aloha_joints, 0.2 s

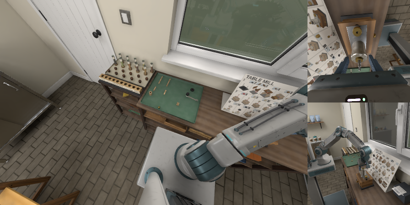R joints 40 54 -33 72 38 88 15, 403 -434 173, 3 45 -89, -100 5 -1, 61. Torso joints 540. Base. Camera -14 173 755, 47 18 -87, 35 -94 0
[0.698, 0.945, -0.569, 1.256, 0.657, 1.536, 0.263, 0.55, 0.540, 0.000, 0.000, 0.000]

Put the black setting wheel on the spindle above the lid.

[0.696, 0.931, -0.572, 1.254, 0.651, 1.549, 0.269, 0.61, 0.540, 0.000, 0.000, 0.000]
